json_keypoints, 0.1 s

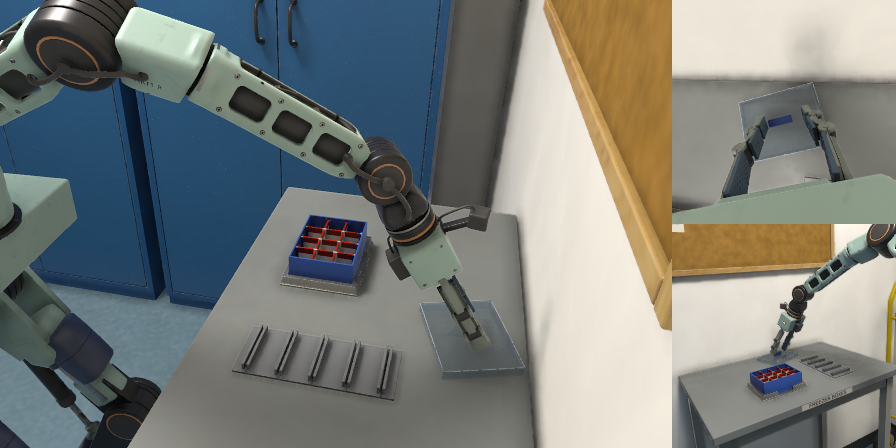R 776 16 49, 50 12 -86, 25 -97 0, 61. Base. Camera 677 -672 608, -12 85 -52, 99 15 2
{"arm": {"points": [716.5, 0.7, 151.6, 766.2, 54.8, 48.4, 786.2, -23.7, 48.7]}, "base": [0.0, 0.0, 0.000]}

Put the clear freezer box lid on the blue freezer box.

{"arm": {"points": [716.4, 0.6, 146.5, 766.1, 54.8, 43.5, 786.2, -23.6, 43.6]}, "base": [-0.1, 0.2, 0.000]}
